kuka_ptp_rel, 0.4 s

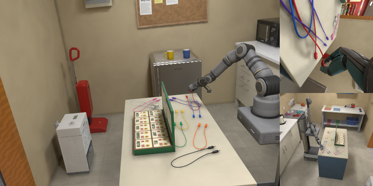R joints 83 50 24 93 -27 -15 -65, 354 -527 61, -2 -76 -65, 100 1 -4, 2, tips 13 29 104, 13 51 105, 6 38 53. Torso joints 542. Base. Camera 710 1171 756, 2 -93 -37, -100 1 -9

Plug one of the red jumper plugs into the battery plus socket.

PTP_REL {A1 -24.79, A2 -20.04, A3 -20.21, A4 12.26, A5 22.87, A6 -0.92, A7 -13.12}
GRIP(0.0)
SET_thumb({thumb_x 0.2, thumb_y 5.3, thumb_z -2.1})
SET_index({index_x 0.9, index_y -4.7, index_z -1.6})
SET_middle({middle_x 0.0, middle_y -0.1, middle_z 1.0})
